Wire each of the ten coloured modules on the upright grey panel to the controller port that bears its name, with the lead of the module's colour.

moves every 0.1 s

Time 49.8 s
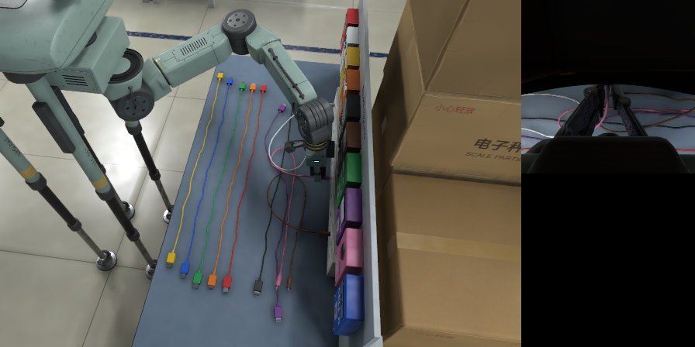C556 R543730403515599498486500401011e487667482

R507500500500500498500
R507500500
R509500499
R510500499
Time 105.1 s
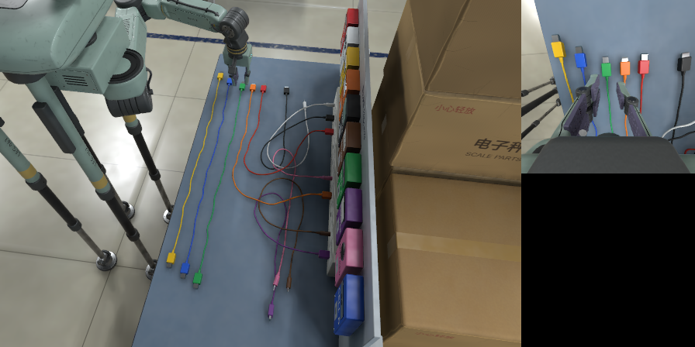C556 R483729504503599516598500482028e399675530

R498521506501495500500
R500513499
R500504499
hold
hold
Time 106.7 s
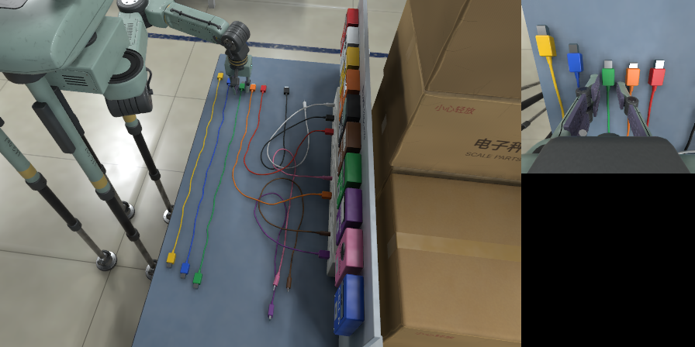C556 R484740504502598517599500486028e399681530

hold
hold
hold
R501501500
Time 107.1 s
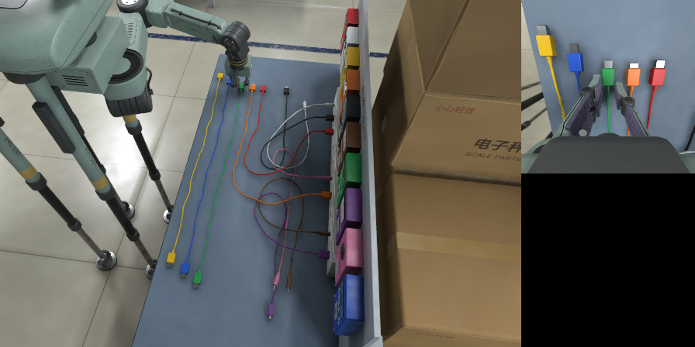C556 R483740504502598517599500486020e399681530

hold
hold
hold
R501489500500501500500e498492500
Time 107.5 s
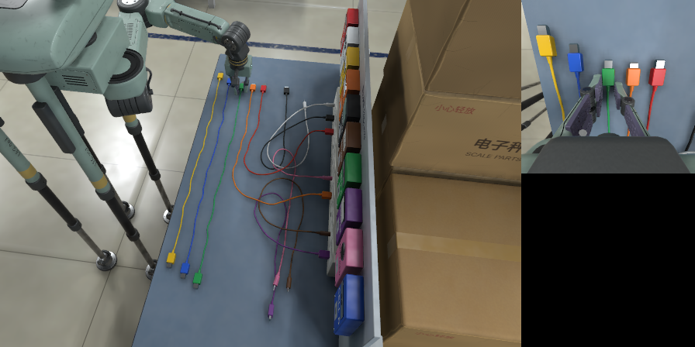C556 R483740504502598517599500487019e400681530

R501477499500503500500e499486499
R502469497500508500500e501484498
R505467493500514500500e502486499
R511475483500517500500e513490500
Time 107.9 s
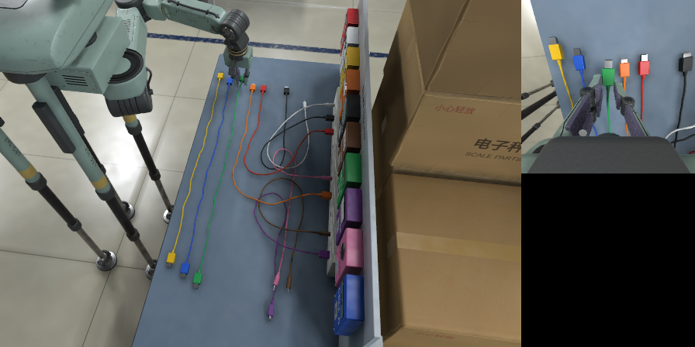C556 R484730503504598517597500478019e400675530

R517485473500519500500e523492501
R520492468500519500500
R521495467500519500500
R522498465500519500500
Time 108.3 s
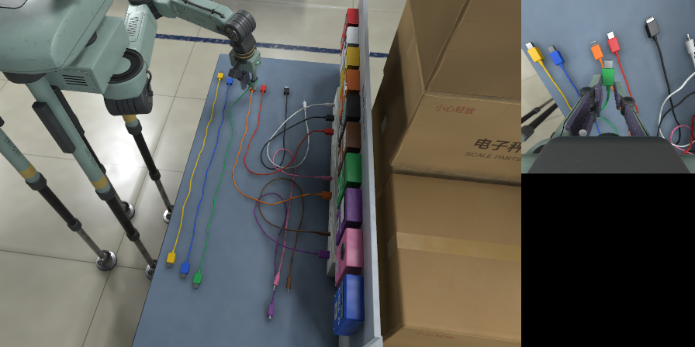C556 R492723491509598516587500451019e412673530

R523499463499518500500
R524498462499518500500e539497495
R523498463500518500500e538496493
R523498462500518499500e538497491
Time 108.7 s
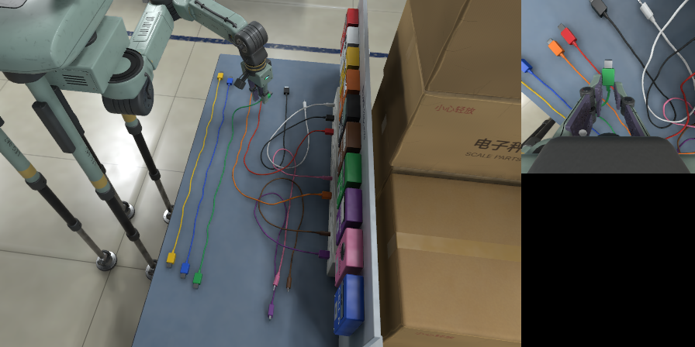C556 R502722475512598513570501429019e430671527

R523499463500518499500
R523498463499518500500
R523498462499518500500
R523498462500519499500
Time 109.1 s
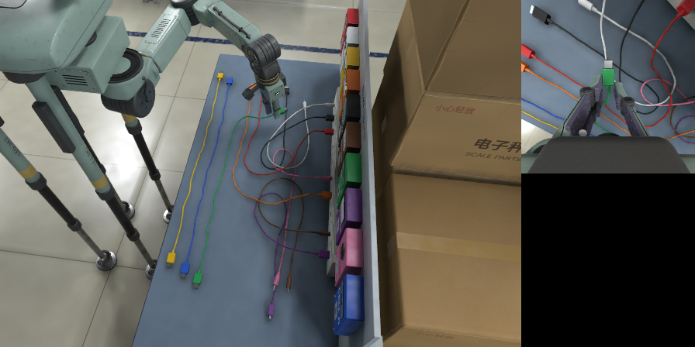C556 R513721456515599508544500410019e448671521

R523499464500518499500e533497482
R524499465499518500500
R525501468500518500500
R528506472500519499500
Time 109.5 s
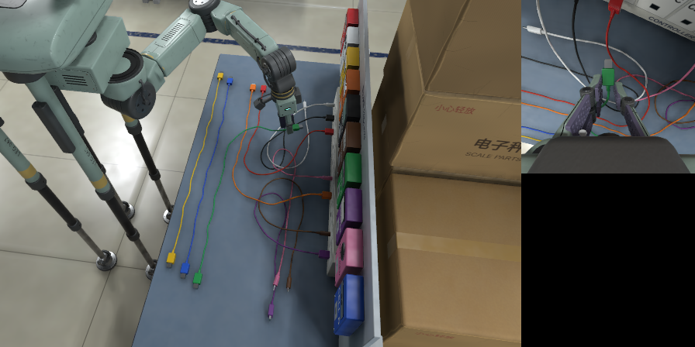C556 R524721440517599503518501402019e463671512

R531510478500518499500
R533513487499517499500
R533516493499516500500e515512489
R527514497500510499500e511508491
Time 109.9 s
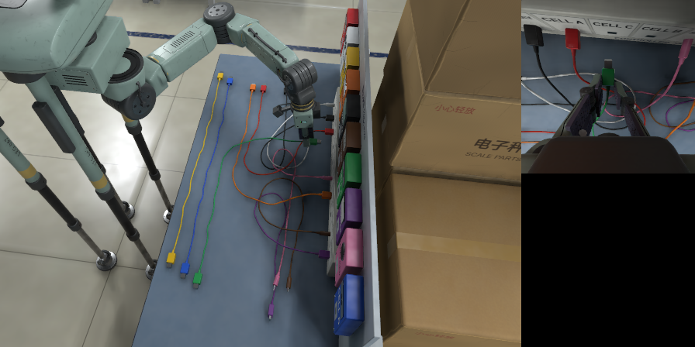C556 R538727433517599498491500400019e472677505

R519508499500504499500e508505493
R510503500e504501496
hold
hold
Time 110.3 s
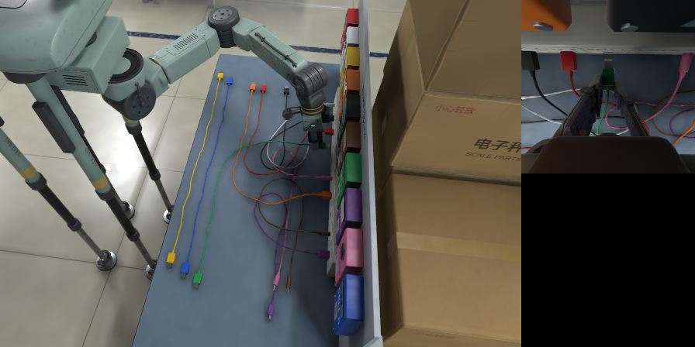C556 R543729433517598498487500401019e474678503

hold
hold
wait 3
R502500500
R504500499
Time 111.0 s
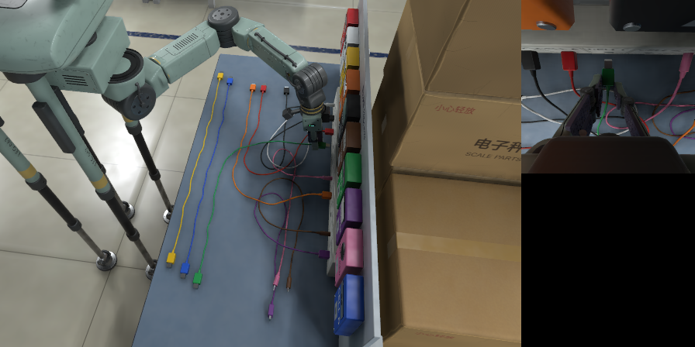C556 R543729433517598498488500401019e474678503

R505500499
R505500500
R505500500
R505500499
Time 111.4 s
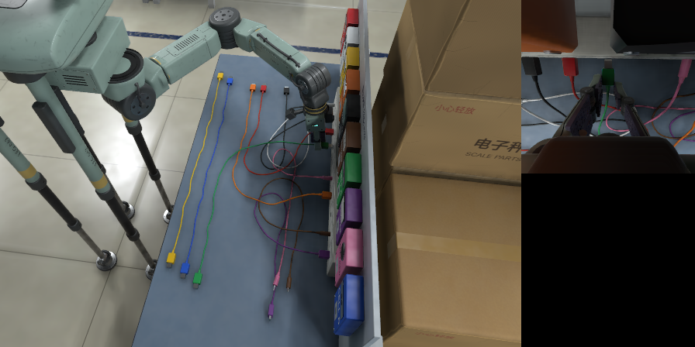C556 R545729433517598498488500401019e475678502

R506501498500500499500
R506501499500500498500
R506500499500500498500
R507500499500500498500
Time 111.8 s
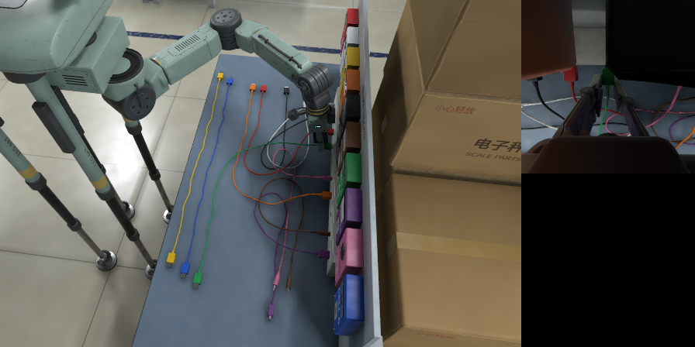C556 R547729432519598498487500401019e476678501

R508500499
R510500499
R510500499
R507500499
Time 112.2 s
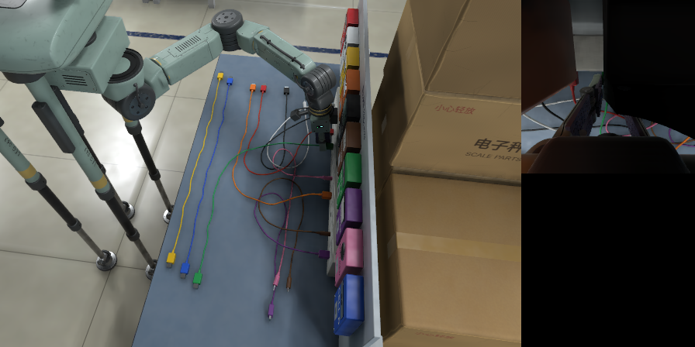C556 R549729432518598498487500401019e478678500

hold
R507501499499500497500
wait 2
R503500500500500499500
R499499500500500501500
hold
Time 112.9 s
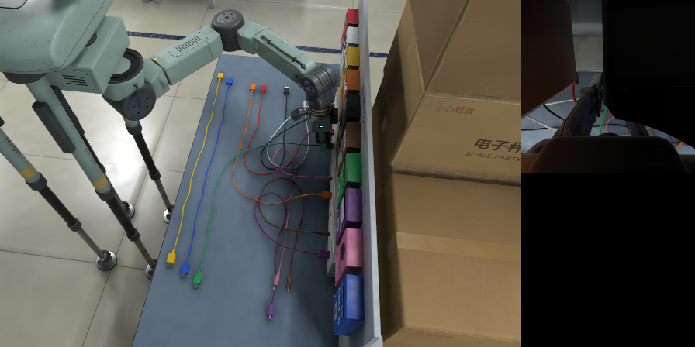C556 R549729432517598498487500401019e478678499

R499499500
hold
hold
R499500500500500501510
R499500500500500501509
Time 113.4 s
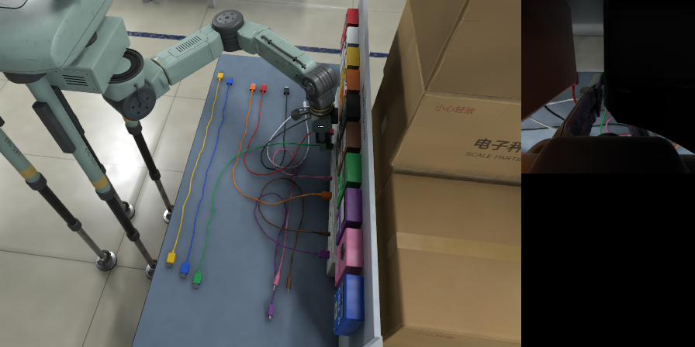C556 R549729432517599498487500401020e478678499

R499500500500500500500
hold
hold
hold
hold
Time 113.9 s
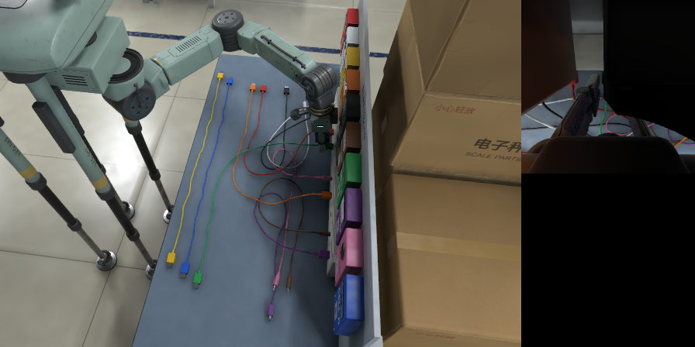C556 R548729432516599498487500401028e478678499

Re502516500
Re505528497
Re505528497
Re503529496
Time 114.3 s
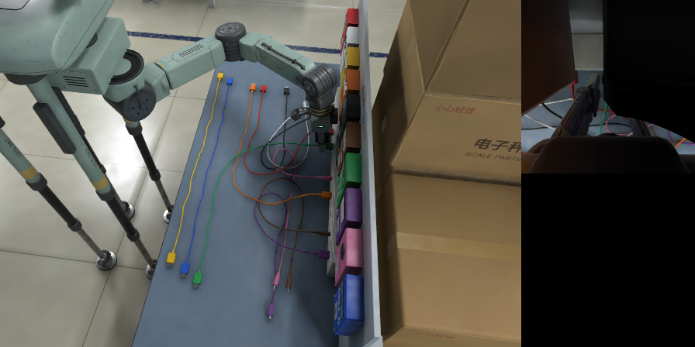C556 R549729432516599498487500401028e479688499

R496493501e502519497
R489486502500499500500e498501502
R480478504500494500500e491479512
R470476509500488500500e483463518
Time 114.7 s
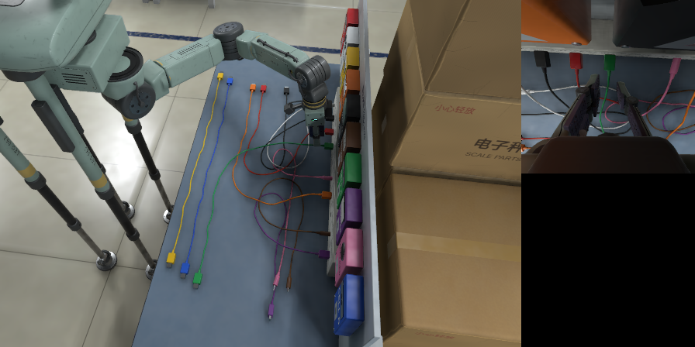C556 R544723433517599498491500400028e477688500

R466482516500484500500e476466522
R466489524500482500500e473481523
R467496531500482501500e470491524
R469501535500482501500e463485526
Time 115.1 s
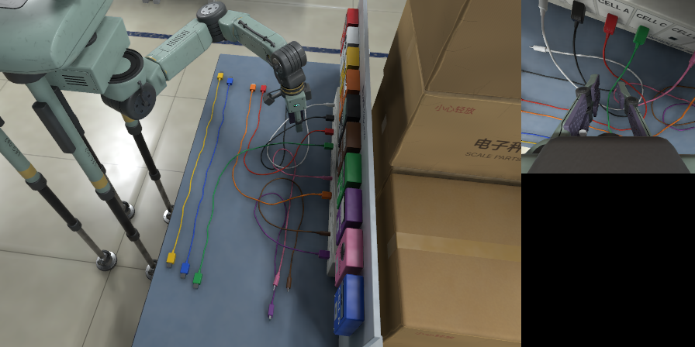C556 R527718445517598504520500402028e466679511

R468503537500482501500e459486526
R468503537500482501500e460494523
R469504537500482501500e460501521
R469503538500482501500e459503519
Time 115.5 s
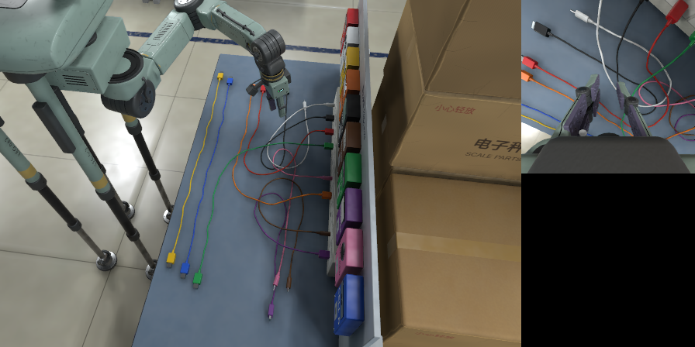C556 R513720461515598508546500411028e448675522

R469503538500482500500e457504517
R470503536500482500500e455498514
R469504537500482501500e450486510
R469503537500482501500e450486507
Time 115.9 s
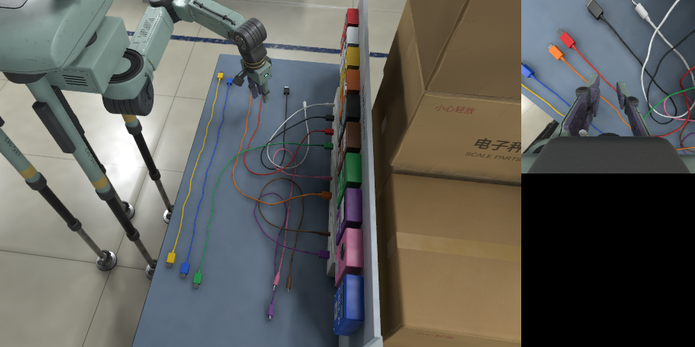C556 R502721476513598511566500425028e427674528

R468503538500482501500e451495505
R469503537500483501500
R470503536501483500500
R469503537501482500500
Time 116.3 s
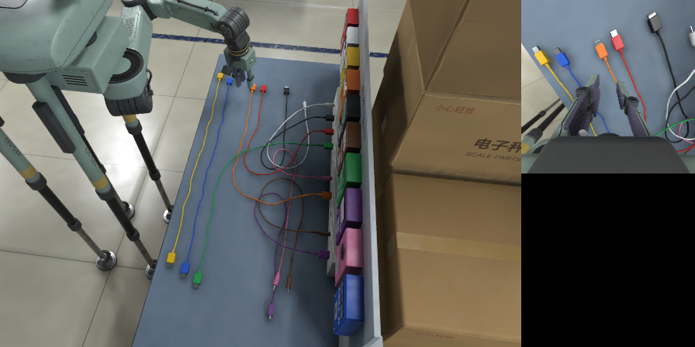C556 R486722494510598515585499448028e405674530

R470504535500482501500
R471505534500482501500e461502494
R474509531501482500500
R479516526501483500500e478520496
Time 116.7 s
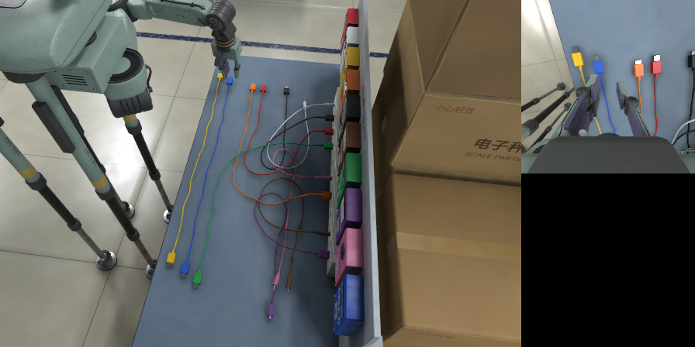C556 R474726509505598517596500474028e388676528

R486521518500487500500e487529498
R494523507500492501500e496522501
R499517501
R500508499501499500500
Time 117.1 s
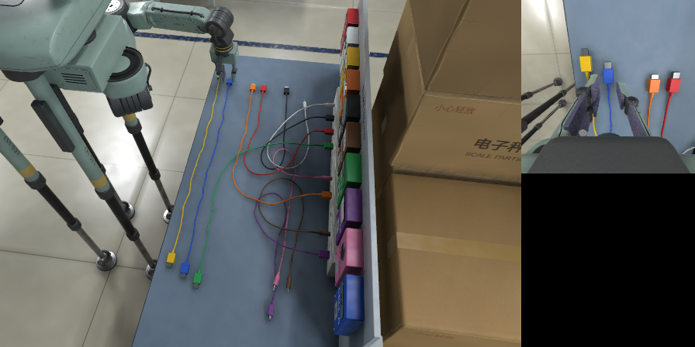C556 R472734512503599517599500484028e384686527

hold
hold
hold
hold
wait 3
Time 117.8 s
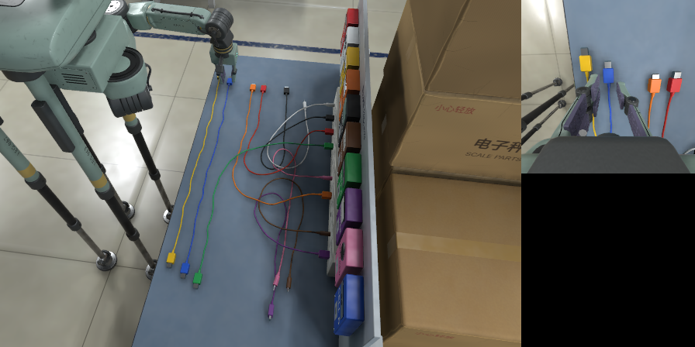C556 R472734512503598518599500484028e384686527

R501507499500498500500e500493500
R501514499499497500500e501487499
R501515499e501492499
R500512500500499500500
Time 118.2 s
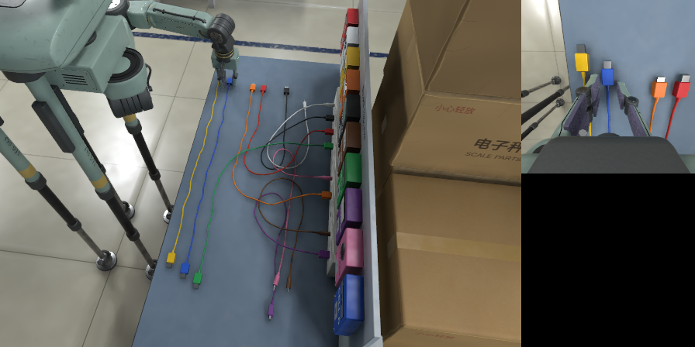C556 R472739512502599517599500487028e384683527

R500506500
hold
R500501500500500500472
hold
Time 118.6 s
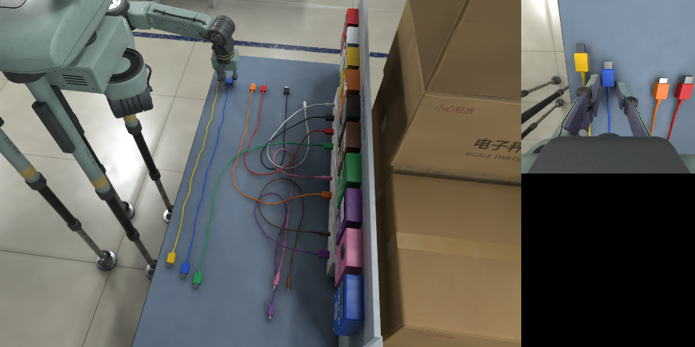C556 R472740512502598517599500487025e384684527

hold
hold
hold
hold
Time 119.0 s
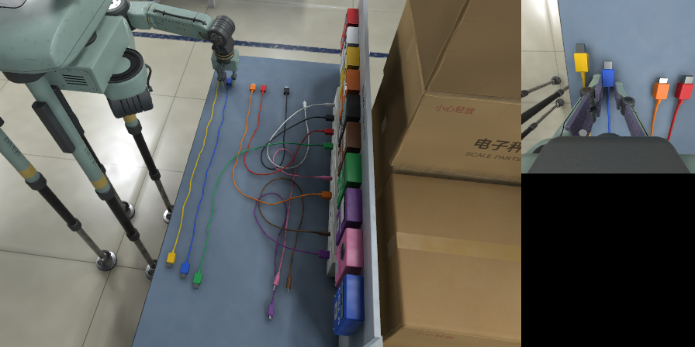C556 R472740512502598517599500487019e384684527

hold
hold
R500489500500501500500
R501476498500502500500
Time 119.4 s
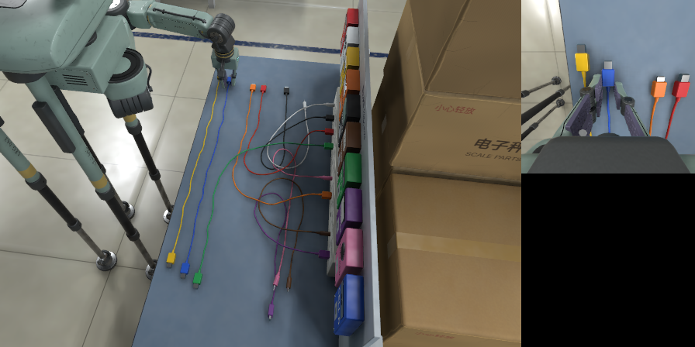C556 R472737512502598517599500486019e384683527

R503466492500507500500
R506464483500512500500
R511474469500515500500e518485504
R516486456500516500500e530486506
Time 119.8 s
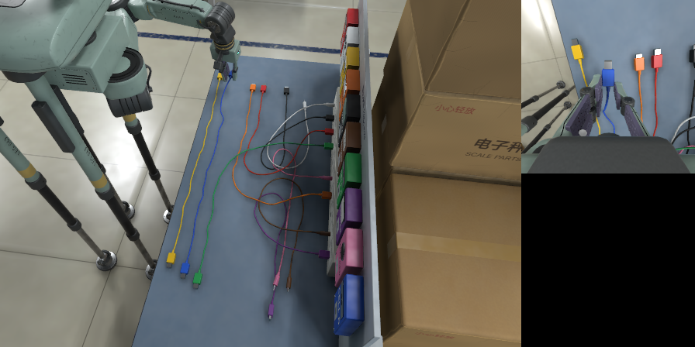C556 R476724501506598517595500468019e389676528

R518495450500516500500e539489506
R517499450499515500500e542492504
R517499449499515500500
R518499450499514500500
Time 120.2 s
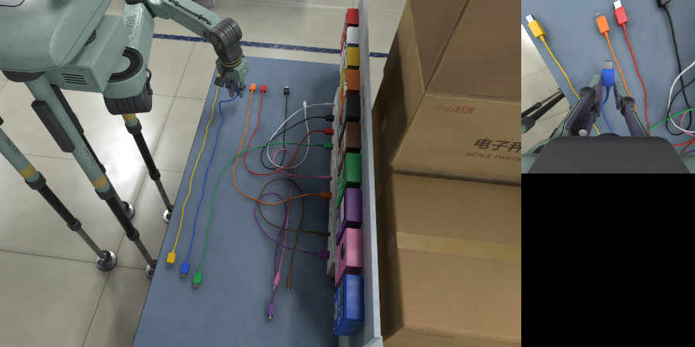C556 R483723479509598515585500447019e408672530

R518499449499514500500
R518499449499514500500
R518499449500514499500e556490487
R517499450500514500500e554489484
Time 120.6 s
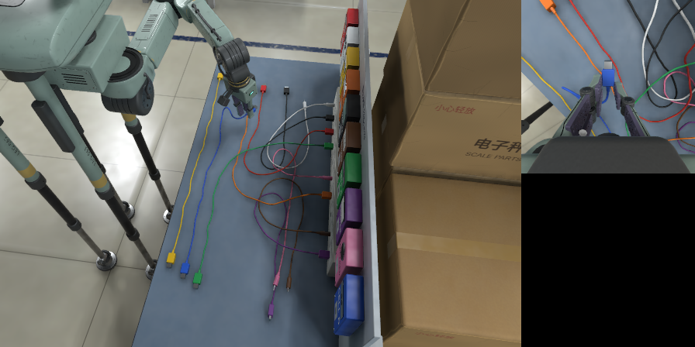C556 R491723457512598514572501431019e433668526

R517498450499514500500e553492480
R518498449499514500500e553493475
R517499451499514500500e548495473
R517499450499514499500e547497469
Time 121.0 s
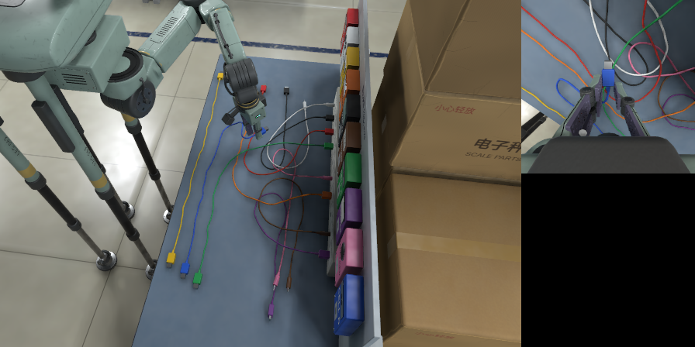C556 R498722434514599510555501417019e456664515

R518499449499514499500e545496466
R518499449500515500500e543498463
R518498450500515500500e538498462
R518498450499514499500e534499461
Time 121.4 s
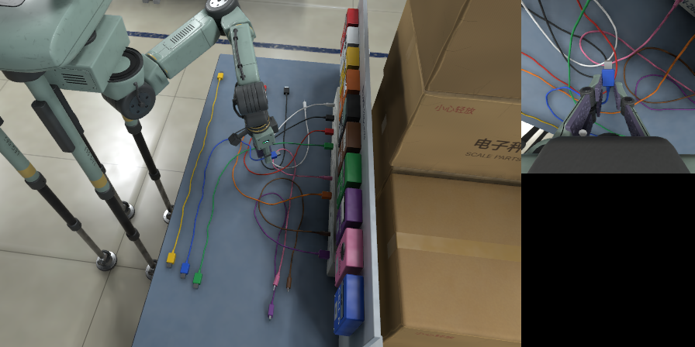C556 R506721411515599507536501407019e475663498

R518498450499514499500e531501460
R517499450499514499500e527500459
R518500450499514499500
R520500451499515500500
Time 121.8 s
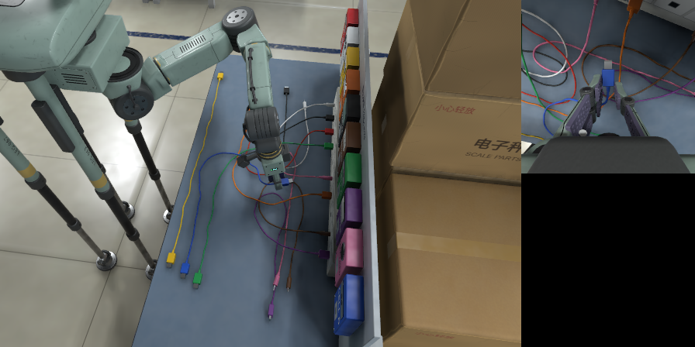C556 R513721389517599503515500401019e488663479

R524504456500515500500
R531508460499516499500e516510463
R537515474499514499500e510512478
R538518488499512499500e507514487
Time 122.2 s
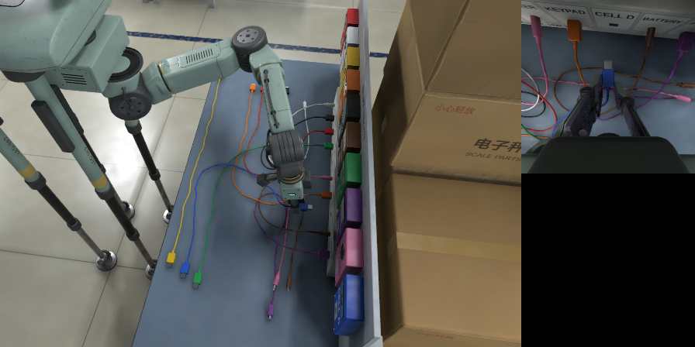C556 R527726374516599499493500400019e495667463

R532515496499508499500e504512494
R523510499500504499500
R513504501
hold
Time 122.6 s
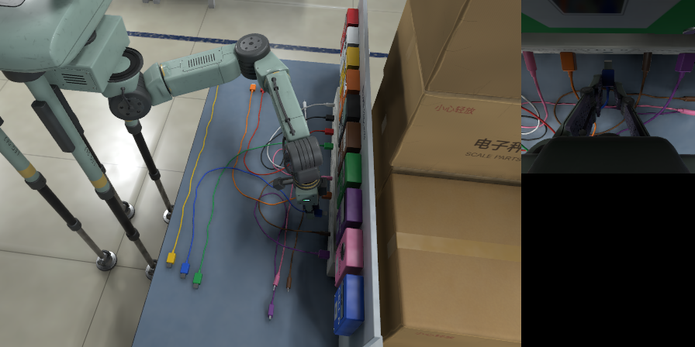C556 R535729373517599498487500401019e496671460

hold
hold
hold
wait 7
R502500500
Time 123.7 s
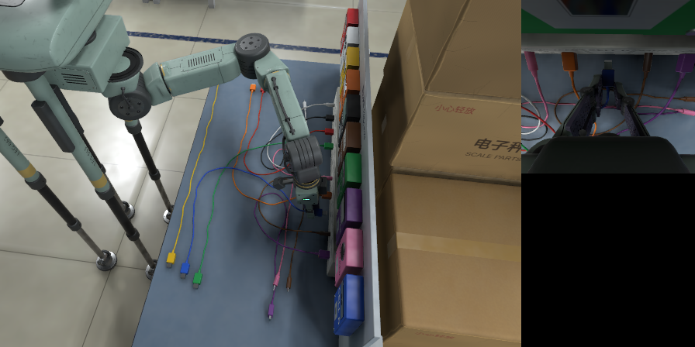C556 R535729373517598498487500401019e496671461

R504501500
R505501499500501501500
R505501499
R505500499
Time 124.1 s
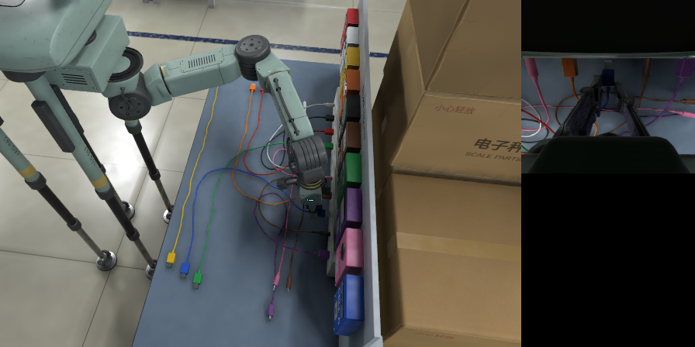C556 R537729373516599498486500401019e497672460

R505500499
R506500499499500499500
R506501500499500498500
R507501500
